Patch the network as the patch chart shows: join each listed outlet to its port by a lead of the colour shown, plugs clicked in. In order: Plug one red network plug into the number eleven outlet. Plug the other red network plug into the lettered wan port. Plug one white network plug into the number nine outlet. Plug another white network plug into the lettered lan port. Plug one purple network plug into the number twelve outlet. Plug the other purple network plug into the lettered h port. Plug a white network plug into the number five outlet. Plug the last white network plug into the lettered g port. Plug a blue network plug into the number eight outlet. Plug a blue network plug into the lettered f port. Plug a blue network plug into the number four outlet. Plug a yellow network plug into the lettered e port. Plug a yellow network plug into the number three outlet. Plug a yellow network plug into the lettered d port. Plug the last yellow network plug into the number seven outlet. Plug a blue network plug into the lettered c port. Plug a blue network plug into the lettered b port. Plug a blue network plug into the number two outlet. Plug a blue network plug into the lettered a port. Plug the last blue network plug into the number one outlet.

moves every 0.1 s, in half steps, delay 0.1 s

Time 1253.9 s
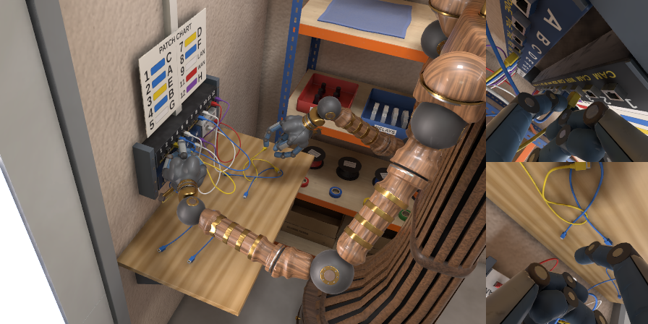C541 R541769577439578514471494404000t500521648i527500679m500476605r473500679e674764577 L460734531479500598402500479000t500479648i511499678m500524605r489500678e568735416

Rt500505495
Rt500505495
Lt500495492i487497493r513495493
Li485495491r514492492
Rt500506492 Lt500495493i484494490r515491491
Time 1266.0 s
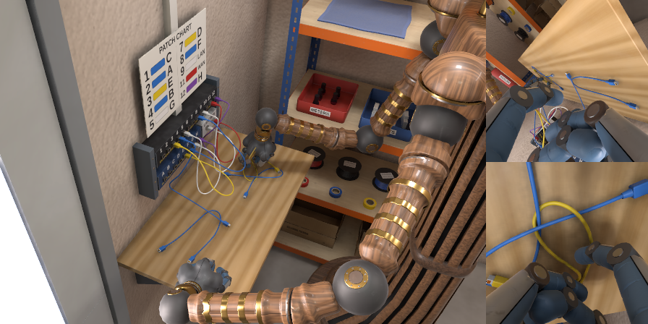C541 R527806597492597522466477591000t500520650i527500679m500475605r473500679e634760586 L491773441525557578482582446000t500479647i520500679m500525604r480499679e570692378

R502512500t500506492
R502508500t500506492 Lt500495492
Ri501499500
Ri501497501r499498500 Lt500495492
Rt500505494i502496501r499497500
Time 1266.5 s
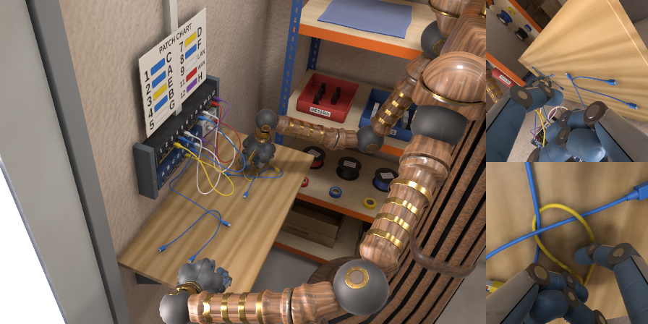C541 R527808596492597522466477591000t500521648i527501678m500476605r473501679e634760586 L491773441525557578482582446000t500479646i520500679m500524605r480499679e570692378

Rt500505495i500496502r502497501 Lt500495494
Rt500505495i492497500r508498500 Lt500495495
Lt500495495
Ri494498499r505499500 Lt500495495
R504508502t500506492i501498501r498499502 Lt500495495
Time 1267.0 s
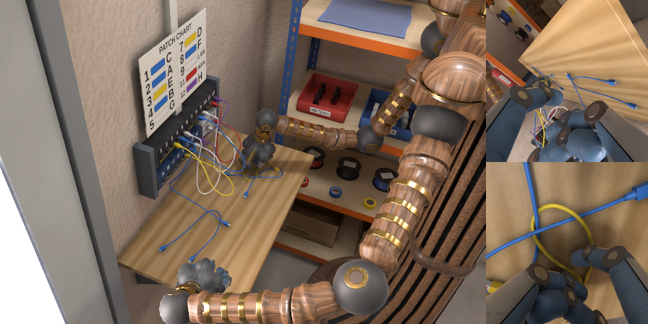C541 R526808596492597522466477591000t500520650i520500678m500476606r479500678e634760587 L491773441525557578482582446000t500479647i520500679m500525604r480499679e570692378

Ri505499503r494499503 Lt500495496
Ri506499504r492499504 Lt500495495
Lt500494491
Lt500495492
Rt500505495 Lt500495491
Rt500505494 Lt500495493
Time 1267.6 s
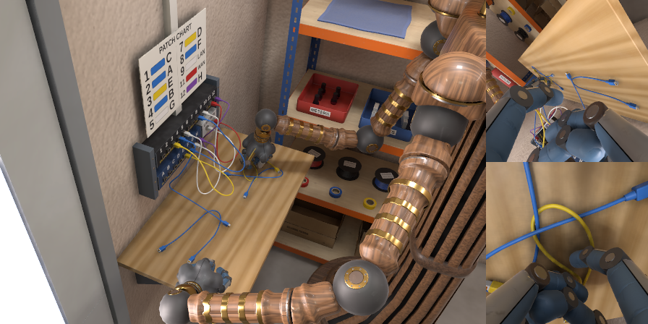C541 R526808596492597521466477591000t500521649i519499679m500476605r479500679e634760587 L491773441525557578482582446000t500479646i520500679m500524605r480499679e570692378

Rt500506491 Lt500495494
Rt500506492
Rt500505492 Lt500495495
Rm500499506 Lt500495495
R504506502 Lt500495495
R504504502
R504502502 Lt500495491
R504502502
R504502502t500505496i504499502r496499502 Lt500495492
Rt500505495i500499501r500499501
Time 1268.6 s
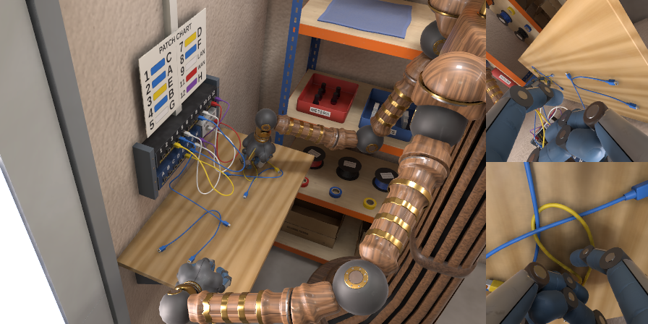C541 R526807596492597521466477591000t500521647i520499680m500475605r477500680e634760587 L491773441525557578482582446000t500479645i520500679m500524605r480499679e570692378

Rt500506492i497498500r503499500
Ri495498500r505498500 Lt500495495
Ri494498499r506498499 Lt500495495
Ri498501499r502500499 Lt500495495
Ri491503498r508502499 Lt500495495
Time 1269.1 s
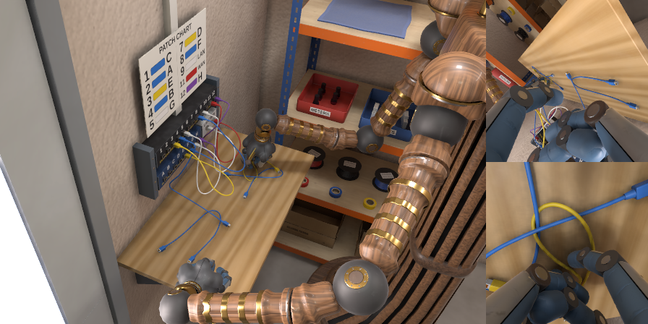C541 R526807597492597521466477591000t500521646i517498680m500476605r481499680e635760587 L491773441525557578482582446000t500479647i520500679m500525604r480499679e570692378

Rt500505494i492505499r508503499 Lt500495496
Ri492505498 Lt500495495
Rt500505494i494501497m500499506 Lt500494491
Rt500505495i497498498 Lt500495492
Rt500505496i498498499 Lt500495492
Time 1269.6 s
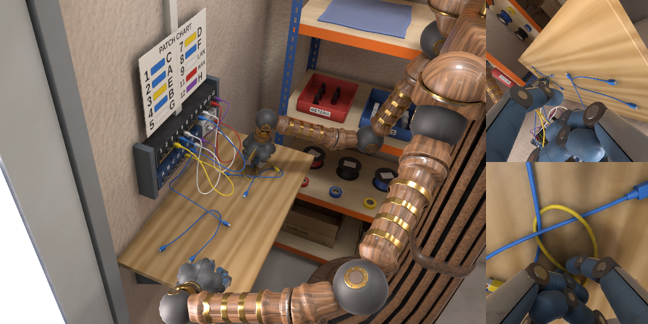C541 R527808597492597521466477591000t500521647i509503679m500476605r488502679e635760586 L491773441525557578482582446000t500479648i520500679m500524605r480499679e570692378

Rt500505496i498498499
Ri498498499
Rt500506492 Lt500495494
Rt500505492 Lt500495495
Rt500505492 Lt500495495
Lt500495496
hold
R502498502t500505494 Lt500494492
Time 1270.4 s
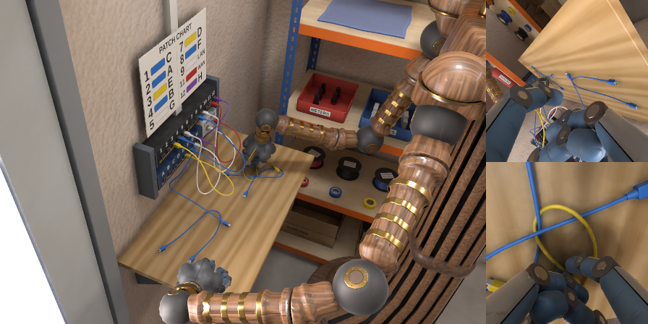C541 R527808597492597521466477591000t500521647i509502679m500476605r489502679e635760586 L491773441525557578482582446000t500479648i520500679m500524605r480499679e570692378

R504494504t500505495 Lt500495492
R505488506t500505495r502501499
R507484507502502502500t500505495 Lt500495493
R509478509504500504500
R513472511505498506500t500506492 Lt500495494
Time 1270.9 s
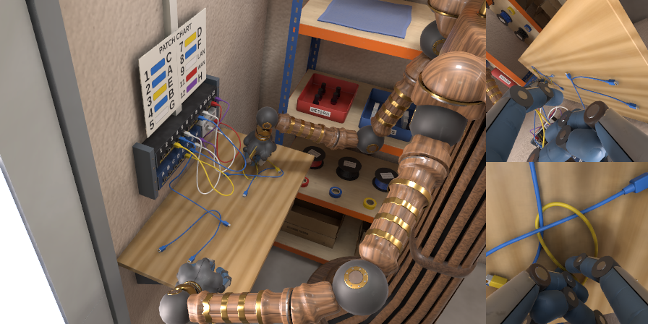C541 R527805598491597522467476591000t500521648i509501679m500476605r489501679e635760586 L491773441525557578482582446000t500479646i520500679m500525604r480499679e570692378

R515466513505496508500 Lt500495495
R517462513507492509500t500505492 Lt500495495
R519458512509490513500 Lt500495495
R521456512509490515500
R523456514509490515500t500505494 Lt500495492
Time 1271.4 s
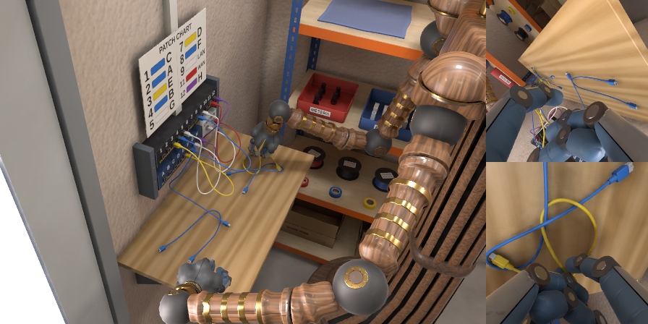C541 R531795601480594527464467587000t500521646i509501679m500476605r489501679e643762585 L491773441525557578482582446000t500479648i520500679m500524605r480499679e570692378

R523454514509488515500t500505495
R521454514511488515500t500505495 Lt500495492
R521456514511488515500t500505496m500499507
R521460512509490513500t500505495 Lt500495494
R519464510507492511500t500506491 Lt500495495
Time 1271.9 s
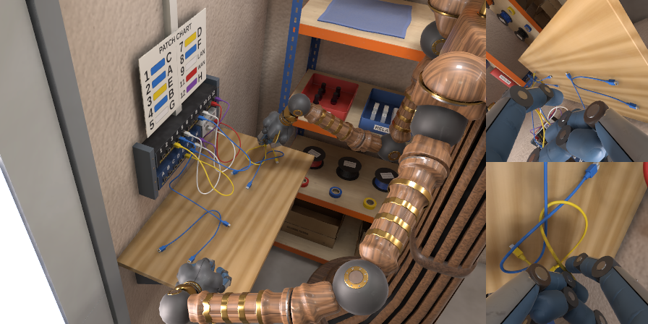C541 R535783604465588532460455580000t500521648i509501679m500476605r489501679e656764581 L491773441525557578482582446000t500479645i520500679m500525604r480499679e570692378

R513472509507494509500t500506492 Lt500495495
R510482505505496508500t500505492 Lt500495495
R506490503t500505493 Lt500495495
R504496502500498502500
R502498502t500505494 Lt500495492
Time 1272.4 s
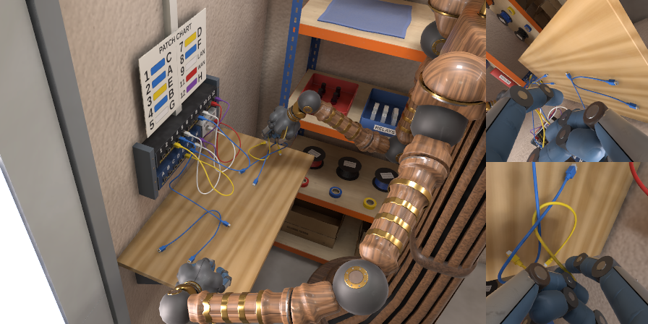C541 R538776606457583534460448575000t500521646i509501679m500476605r489501679e662764578 L491773441525557578482582446000t500479648i520500679m500524605r480499679e570692378

Rt500505495
Rt500505495 Lt500495492
Rt500505495
Lt500495494
Rt500506491 Lt500495495
